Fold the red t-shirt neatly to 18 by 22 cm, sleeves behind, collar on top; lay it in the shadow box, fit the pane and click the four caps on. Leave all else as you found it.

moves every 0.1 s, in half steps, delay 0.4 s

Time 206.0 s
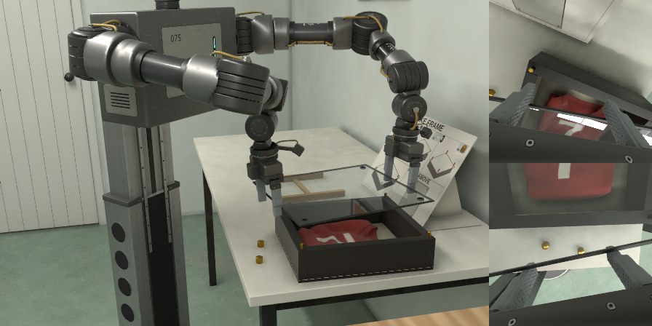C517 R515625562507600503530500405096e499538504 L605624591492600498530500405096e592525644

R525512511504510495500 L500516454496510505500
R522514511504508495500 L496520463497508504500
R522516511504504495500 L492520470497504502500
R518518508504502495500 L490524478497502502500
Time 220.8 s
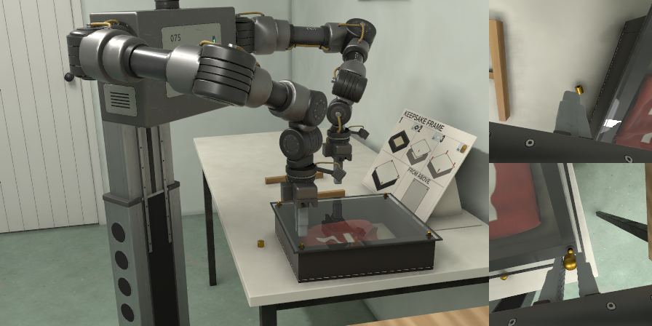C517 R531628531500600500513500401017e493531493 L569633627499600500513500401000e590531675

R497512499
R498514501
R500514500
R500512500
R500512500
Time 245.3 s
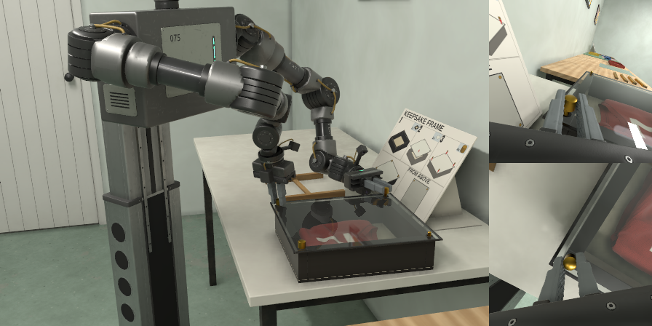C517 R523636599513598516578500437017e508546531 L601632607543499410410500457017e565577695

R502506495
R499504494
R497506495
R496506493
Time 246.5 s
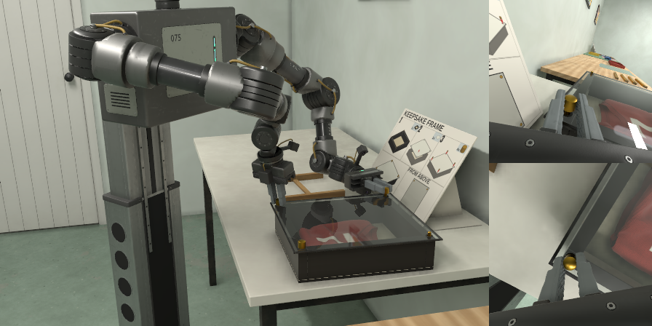C517 R523636599515597517578499437017e508546530 L601632608543499410410499457017e565577695

R490506503
R493506504
R497506504499500503500
R501504502
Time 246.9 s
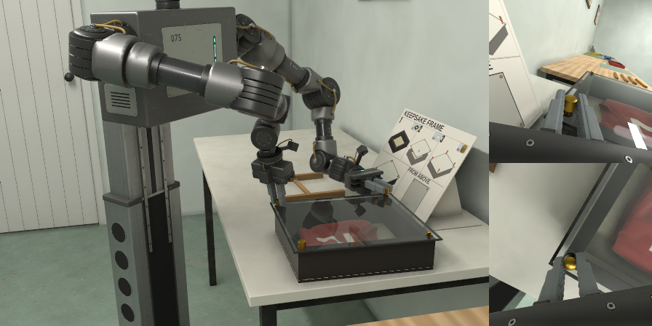C517 R523636599515597517577499437017e508546530 L601632608543499410410499457017e565577695

R503504501501502502500
R504506500
R503506498
R503504496
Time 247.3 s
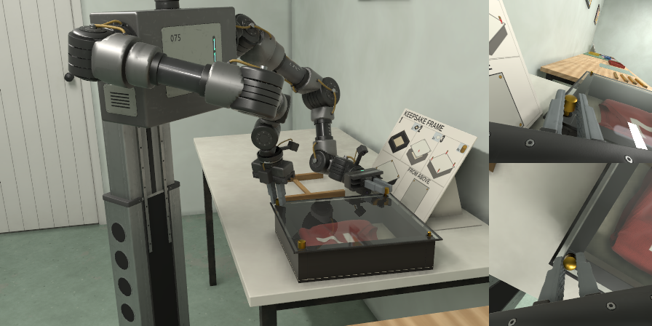C517 R523636599515598516577499437017e508546531 L601632607543500410410500457017e565577695

hold
R504506500
hold
hold
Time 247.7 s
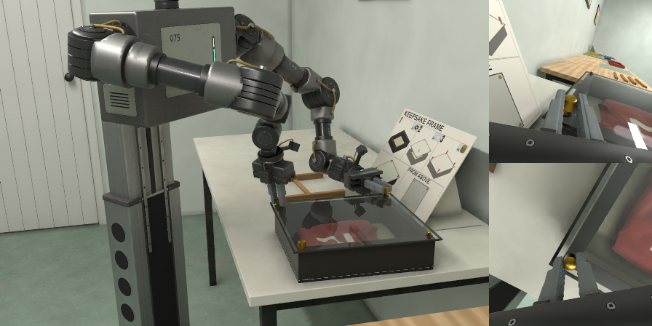C517 R523636599514598517577500436017e508546531 L601632607543499410410500457017e565577695

R507504501
R508506502
R510506501
R513504502
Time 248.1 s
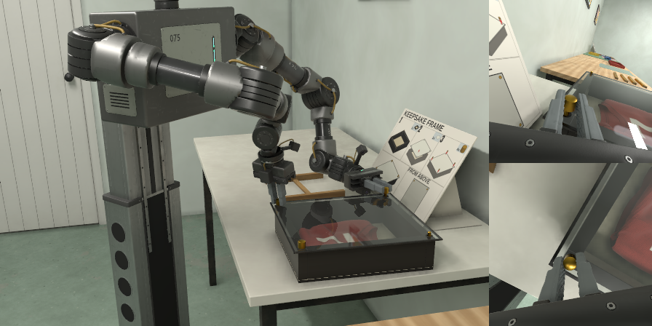C517 R523636599514598517577500436017e508546531 L601632607543499410410500457017e565577695

R514504501
R513506499
R505506497500502500500
R502508495
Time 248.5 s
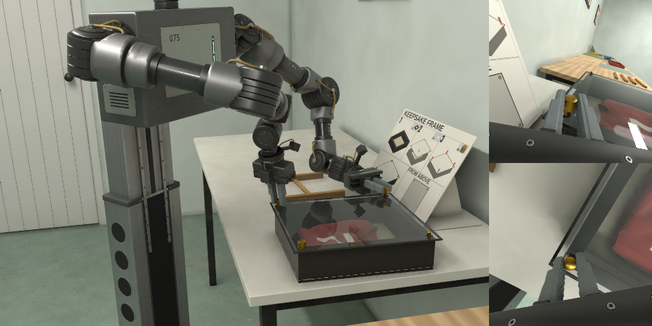C517 R523636599513598516577500436017e508546531 L600631607543499410410500457017e565577695

R502508495498500501500
R500510496499500503500
R503510496
R501512497501500502500
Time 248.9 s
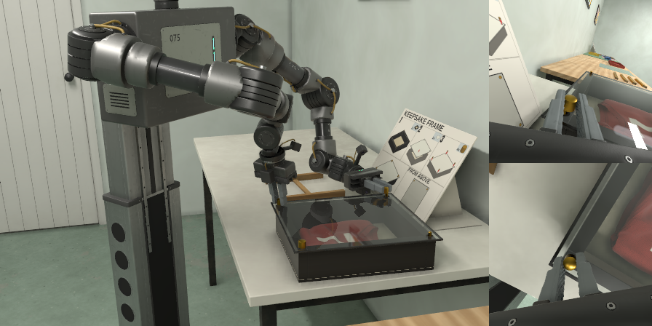C517 R524636599513598517577501436017e508546531 L601632608543499410410500457017e565577695

R501514497
hold
R501516497
R501516497500500500500
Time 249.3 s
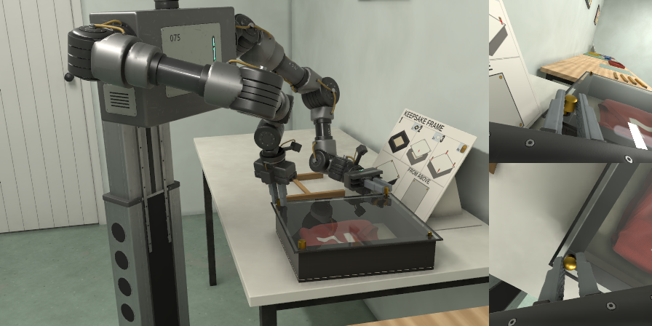C517 R523636599512598517577502436017e508546531 L601632608543499410410500457017e565577695

hold
hold
R502500499500500500500
hold
hold
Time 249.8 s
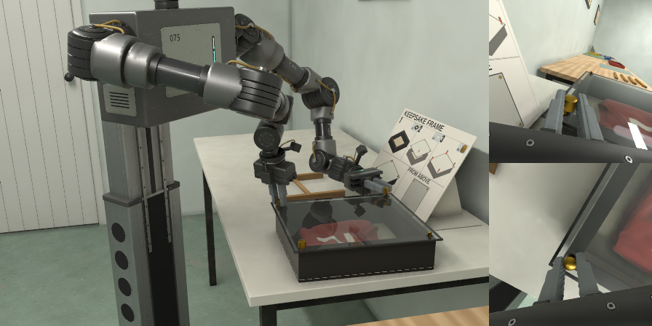C517 R523637599513598518577501436017e508547530 L601632608543499410410500457017e565577695

hold
hold
R502498499
hold
R502496499
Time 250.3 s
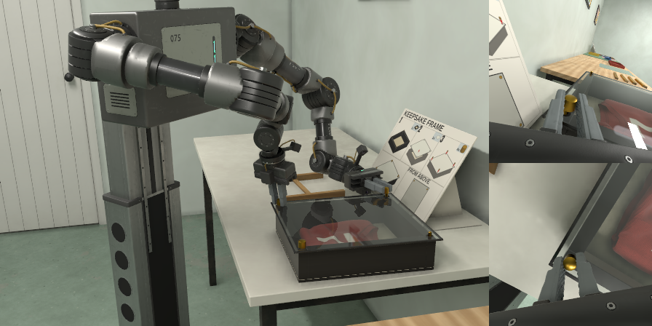C517 R523637599513598518577501436017e508547530 L601632608543499410410500457017e565577695

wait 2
L500500500500500500490
L502498499
hold
L503498498
L502502499
L502504499
L500506500
L500506500
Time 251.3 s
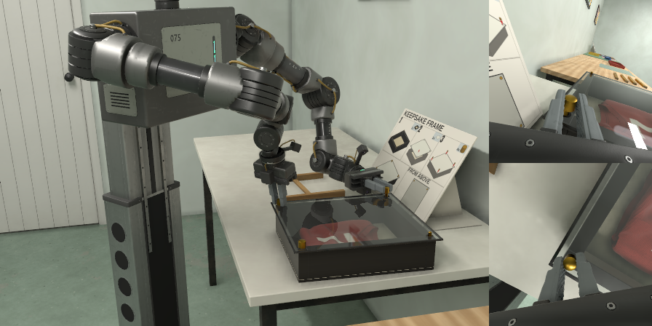C517 R523637599513598518577501436017e508547530 L601631607543499410410500457017e565576695

L500508500
L499508498
L499508498
L499508498
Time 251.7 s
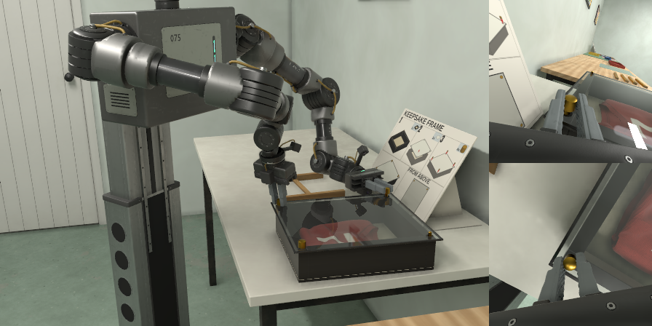C517 R523637599513598518577501436017e508547530 L601632607543499410410500457017e565577695

L499508498
L499506498
L499508498
hold
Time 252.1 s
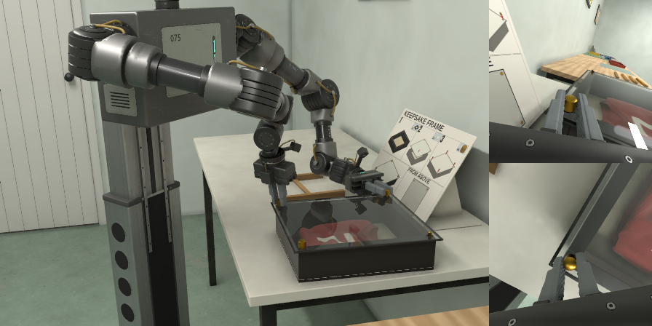C517 R523637599513598518577501436017e508547530 L601634607543499410410500457017e565578694

R502500499 L502500499500500500500
L500500500
hold
hold
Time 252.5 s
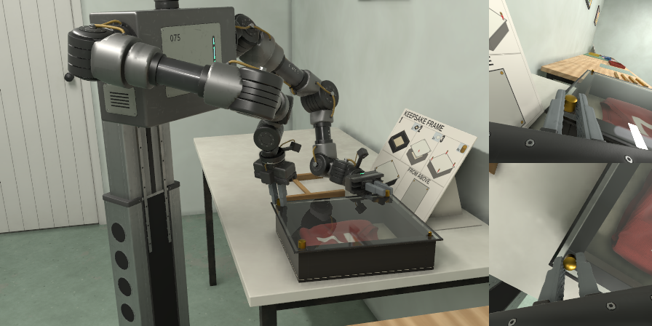C517 R523637599513598518577501436017e508547530 L602634607543498410410500457017e564579693

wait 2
L499502498503500501500
L499506498
L499510498
L499514498
L499516498
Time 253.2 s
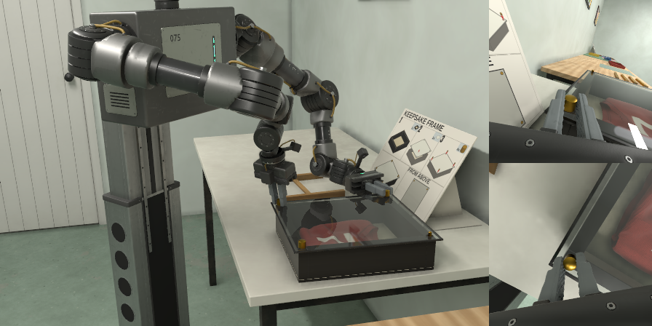C517 R523637599513598518577501436017e508547530 L602634607543498410410500457017e564579694

L499516498
L499518498
hold
L499520498
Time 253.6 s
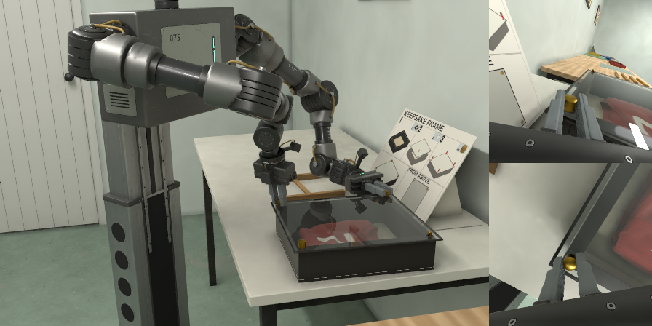C517 R523637599513598518577501436017e508547530 L602634607543498410410500457017e564580693

hold
hold
hold
L499516498
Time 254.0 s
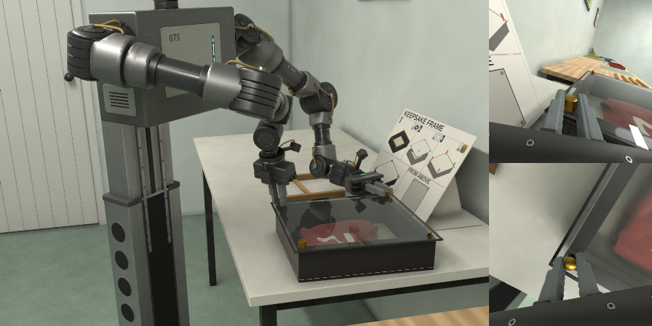C517 R523637599513598518577501436017e508547530 L602634607543497410410500457017e563581693

L499512498
L499510498
L499508498
L499506498
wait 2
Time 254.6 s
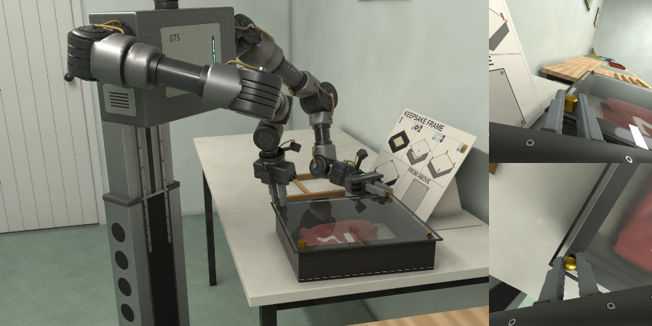C517 R523637599513598518577501436017e508547530 L602634607543497410410500457017e563580693

L499502498
L499498498
hold
hold
R500500500
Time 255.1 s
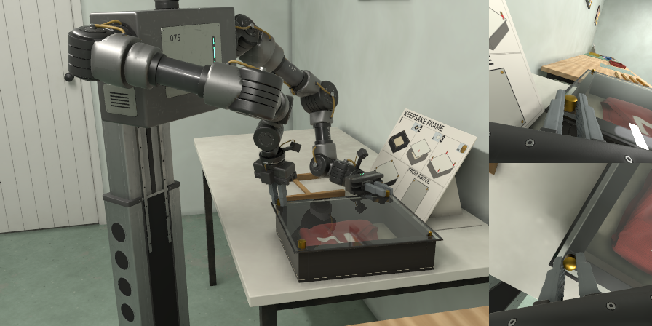C517 R523637599513598518577501436017e508547530 L602634607543499410410500457017e564579694

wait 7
R500500500500500500515 L499498498500500500515
hold
hold
hold
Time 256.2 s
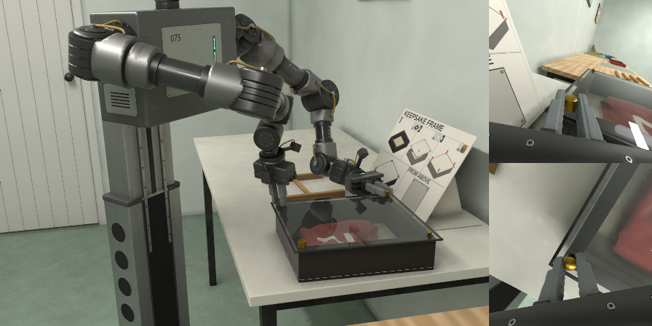C517 R523637599513598518577501436017e508547530 L602634607543500410410500457017e564579694

hold
hold
R499490498 L497484506
R499480498 L494466510
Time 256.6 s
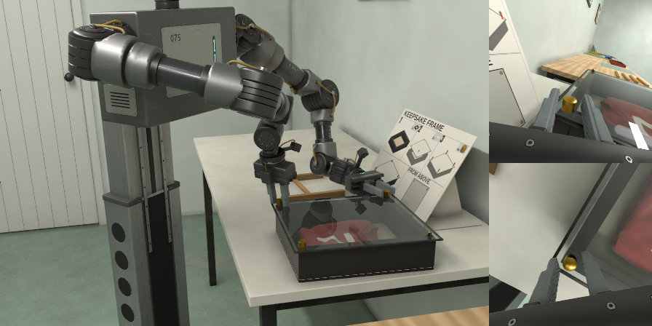C517 R524637599513598518577501436032e508547530 L602634607543500410410500457032e564578694

R499472498 L494456515
R498472501 L495462516504498503500
R500470500 L496468521507494505500
R500470500 L496472525514490508500
R499474498498504501500 L493476533517488509500
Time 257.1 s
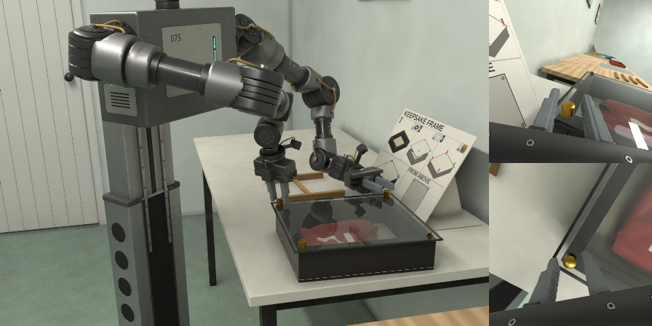C517 R523634599513598518577501436032e508545530 L601629609543500410410500457032e566574697

R498476497499508503500 L495478540518486511503
R499476494497510504500 L491484546518486513500
R498476488497512504503 L493486550520486512500
R497476483497514502500 L493490552520484512500
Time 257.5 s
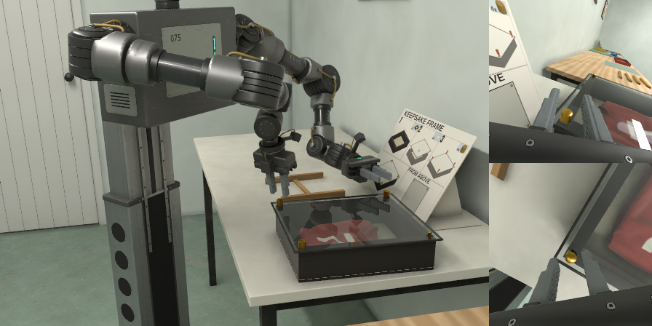C517 R523629599513598518577501436032e509542529 L600624613547507412412499452032e567567703

R495476478497516502504 L494492556521484513500
R493476472496516505500 L497496557518480515500
R493476467496516505500 L498498558515478515500
R494478464496516505500 L496502559511474516500
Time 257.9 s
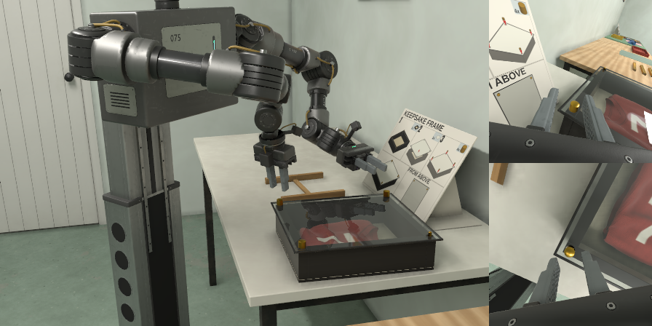C517 R523624597512598515572502431032e509538530 L599621622554522419417499444035e566557711

R492480461496516505500e497466479 L498500563512474518500
R493482458496516505500e495468475 L499500564512472518500
R492482457495516503503e494468473 L500500566512472518500
R490484457495518503500e495468478 L499502567512472518500
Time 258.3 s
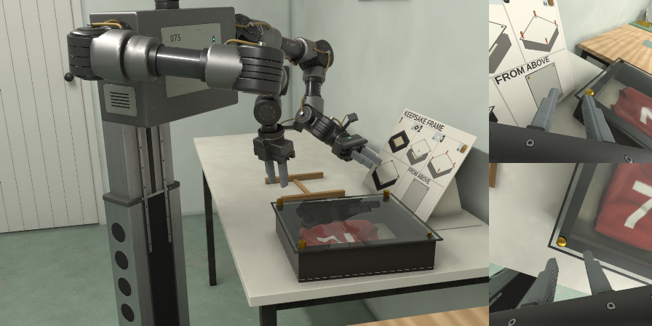C517 R522619591511599511563502422036e509533526 L598620634563538432427498431035e563546719

R490488457496518505504e494458481 L498504570512472518500e490476510
R493488458497518504500e492464477 L498502574514470517500e495480507
R491490459497518504500e490478474 L499502576513470520500e479456528
R491490459497518504500e488486470 L500502582514470522500e467448535
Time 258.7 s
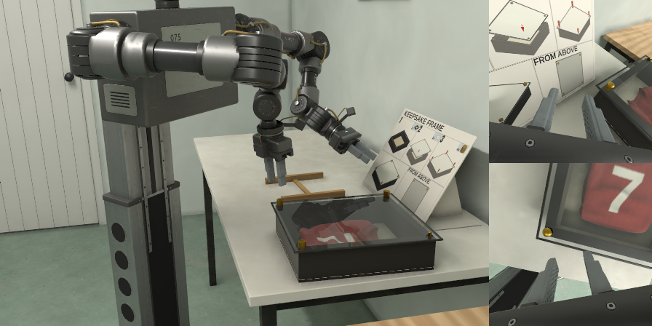C517 R520615583510599507554501416039e508527522 L598621647569551448442496419035e560539724

R491492459499518503500 L499502588514470522500
R489494460499518503503 L498504586511470519500
R489494460499520503500 L501504589507468517500
R491492459499520503500 L504508594504466516500
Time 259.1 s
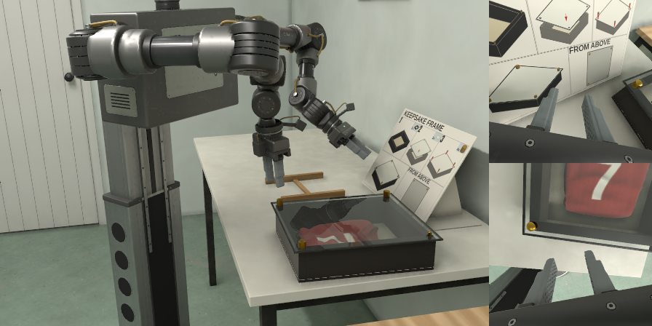C517 R519614576508600505545500411040e507522518 L598621659570562464457497410035e559534726

R491492459499520503500e483480470 L509510598502464515500e484454509
R491494459499518503500e483478470 L513510601500466516500e502448495
R491494459500518504500 L516514603501466518500e502456495
R491494459500518504503 L522514605502466515500
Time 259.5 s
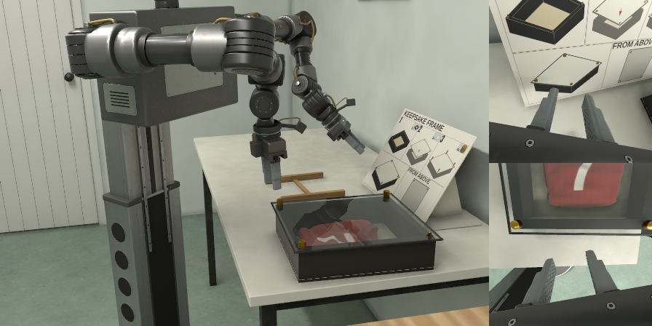C517 R517612568507600503533501406043e504521512 L598622676568572483476499403035e550525733

R491494459499518503500 L523514599502466515500
R489496460499518503500 L523516595502468515500
R490496457499518503500 L526516591502468515500
R491496459499516503500 L531518584500472512500
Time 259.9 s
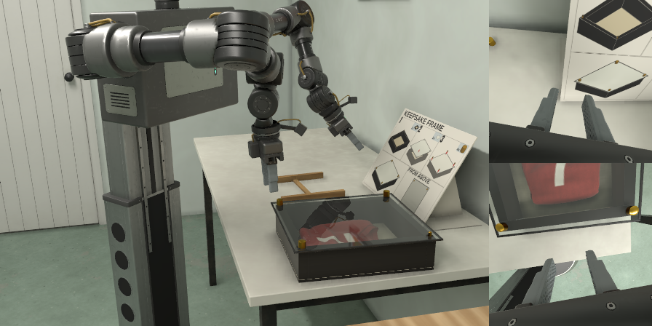C517 R516611561505600502521501402043e501518506 L600625696562579498499498400035e548516734

R491496459499516503500 L536518581500476509500
R490496462499516503500 L544520574498482505500
R490498462499516503503 L549522571498484505500
R491498464499514503500 L554524568500486504500
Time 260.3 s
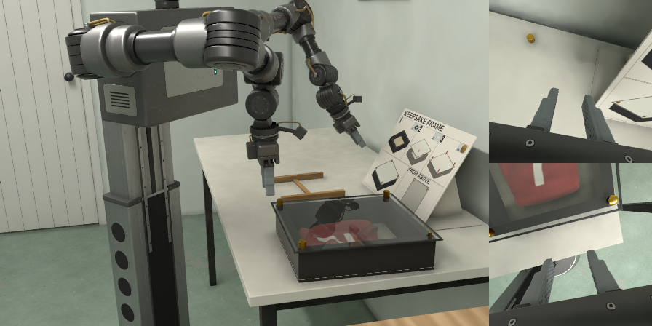C517 R514610552504600501508501400046e496516498 L606628716552584512523499403035e548514734

R491498464499514503500 L555526561500486504500
R492498465499514503500 L554526555499486503500
R490498466500514500500 L551528550499486503500
R492498470500512500500 L544530542499490503500
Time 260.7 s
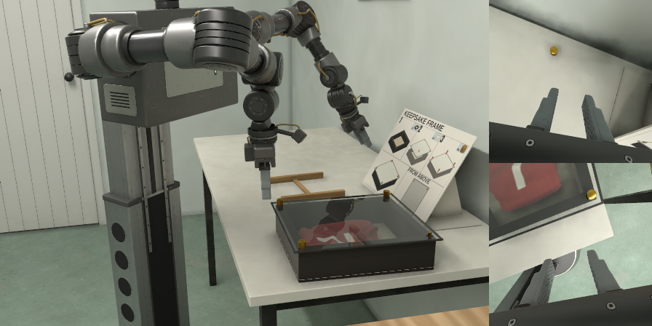C517 R512609545502600501498501400049e493516493 L614632729548586516533499406035e550517733

R491498471501512502500 L540532535
R493500472499510503500 L534534529
R493500474499510503500 L532536524
R495500478498508501500 L530538520
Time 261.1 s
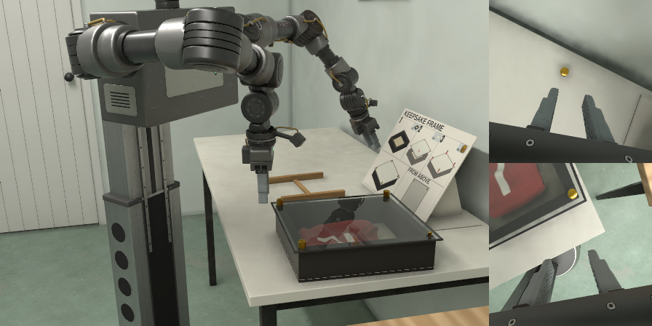C517 R510609539501600500489501401049e489516488 L624637739544588519541499409035e555525729

R495500480500508500500 L526534518
R497500486 L515522510
hold
L500498500
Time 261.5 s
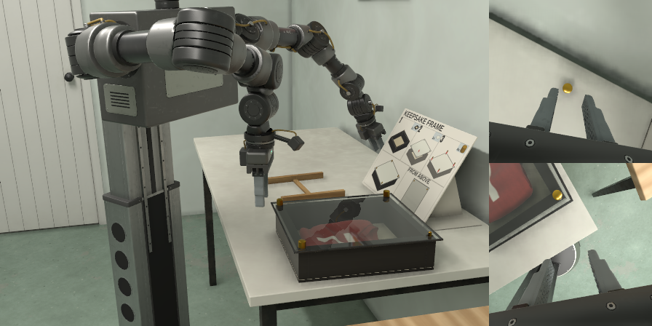C517 R509609533500600500481500402049e484515484 L632645746543588520542499409035e561536723

hold
hold
L500502500500500500497
L503506501502498499500
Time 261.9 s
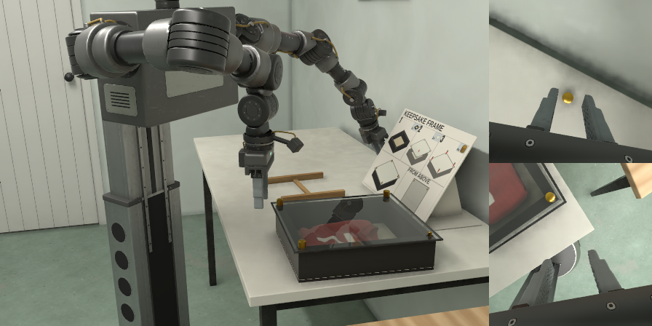C517 R509609531500600500479500402049e483516482 L634648747543588520542500409035e562540721

L501510502
L501512502
L501512502
L501512502
L501512502
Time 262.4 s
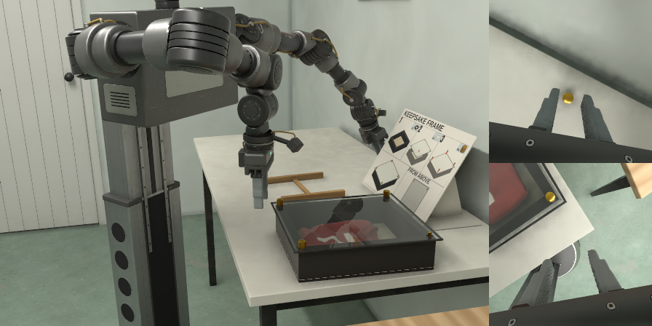C517 R509609531500600500480500402049e483516482 L634648747543588520542500409032e563541721

L500514500
L500512500
L498512501
L500512500500500500496
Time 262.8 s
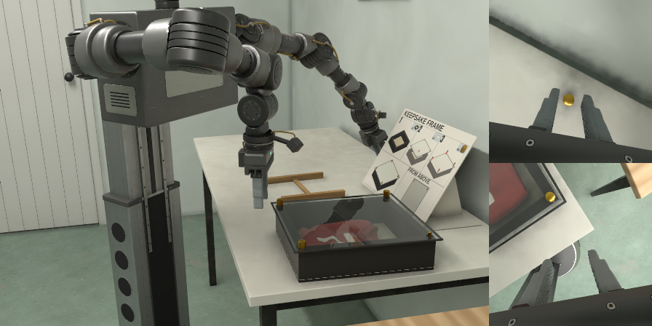C517 R509609531500600500480500402049e483516482 L634651747544588521543500410032e563543720

L499514498
L499512498
L498512501
L500510500
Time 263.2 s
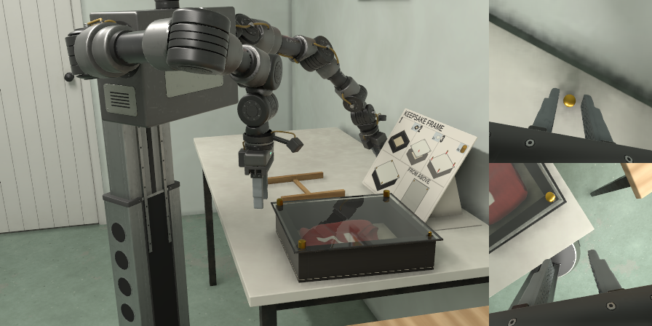C517 R509609531500600500480500402049e483516482 L634653748544588521543500410032e564546718

L500510500
L500506500
hold
hold
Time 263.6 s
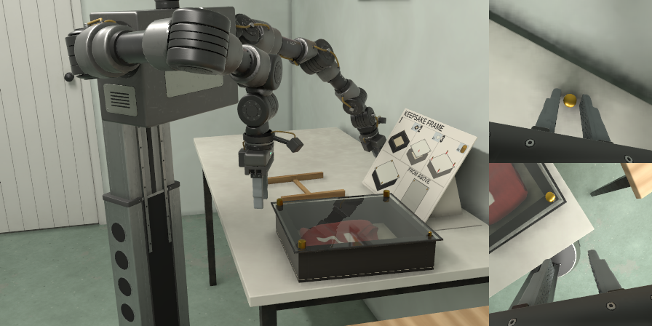C517 R509609531500600500480500402049e483516482 L634656747543588521543500410028e564548717

hold
L500498500500500500494
hold
L500500500500500500494
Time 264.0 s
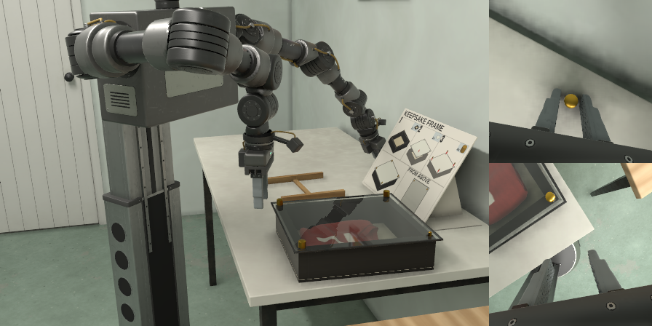C517 R509609531500600500480500402049e483516482 L634657748543588521543500410028e564550716

L500500500500500500494
hold
L499500498500500500494
hold
hold
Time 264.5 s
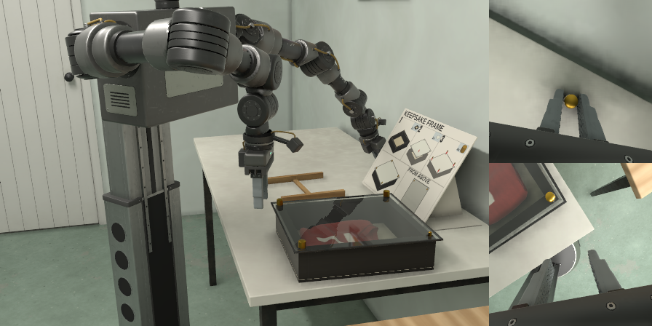C517 R509609531500600500480500402049e483516482 L634657748543588521543500410018e564550716

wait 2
L497482499
L492466498
L489450497
L483452491
L480452488500502500500
L476458486500504500500
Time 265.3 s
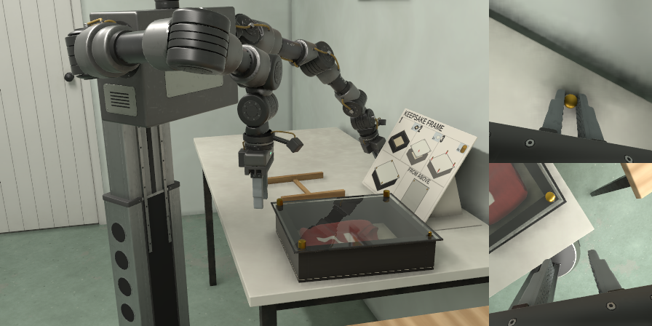C517 R509609531500600500480500402049e483516482 L634656747544588521543500410017e564546718

L470462480500506500500
L464462472500508500500
L453462460500508500500
L449462453498508501500
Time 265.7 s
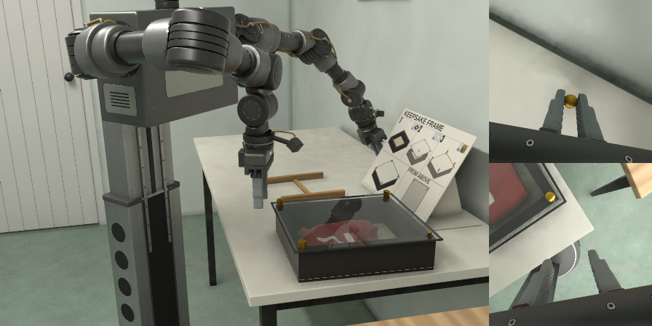C517 R509609531500600500480500402049e483516482 L631648746544588521543500410017e562538722

L444464444498510501500e467452527
L443466438498510501500
L444470433500510500500
L449474432500510500500
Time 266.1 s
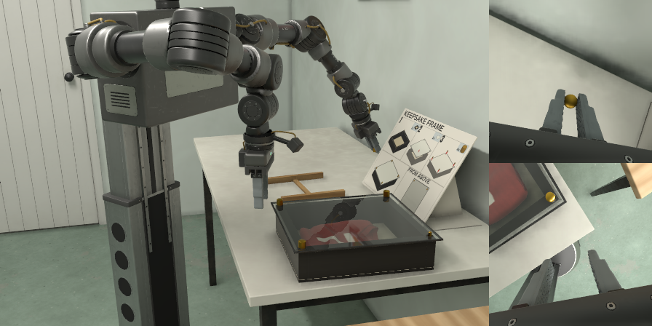C517 R509609531500600500480500402049e483516482 L625640741545587519539501408017e557528728

L457478428500512500500
L465480425498514501500
L469480419498516501500
L473480414500516500500
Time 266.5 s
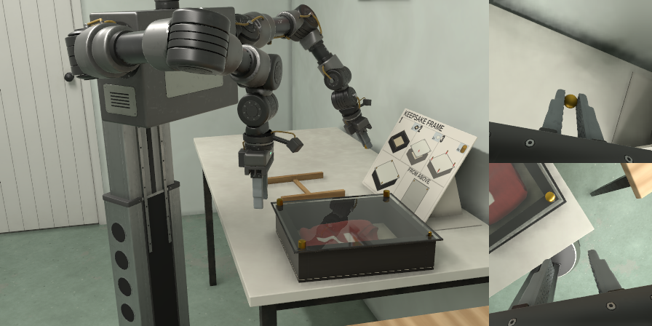C517 R509609531500600500480500402049e483516482 L612633728546587516532501405017e550518733

L473482407500516500500
L478482403500516500500
L479484397500516500500
L482486393500516500500
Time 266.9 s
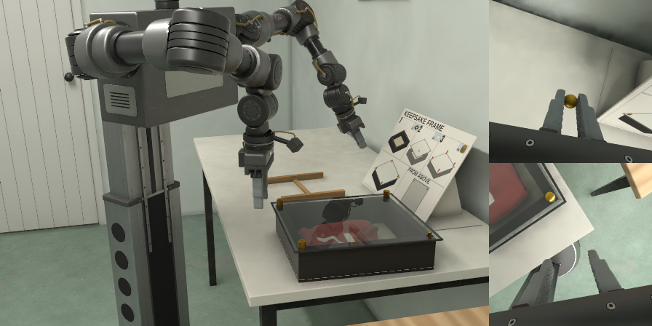C517 R509609531500600500480500402049e483516482 L606629713547588511523500403017e549515733

L484490390500518500500
L487490390500518500500
L490492391500518500500
L490494391500518500500
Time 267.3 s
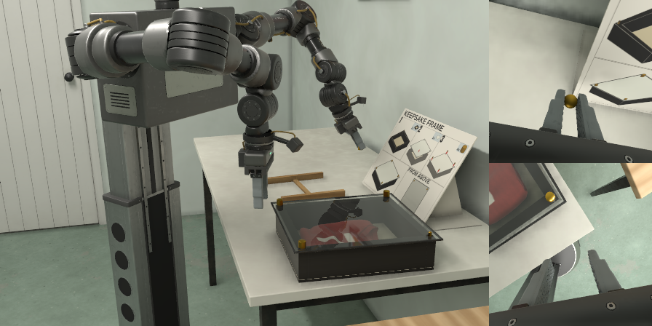C517 R509609531500600500480500402049e483516482 L601626694548587506513500401017e552519731

L490496391501518502500
L491496393501518502500
L492496392500520500500
L492498392500520500500e556554420
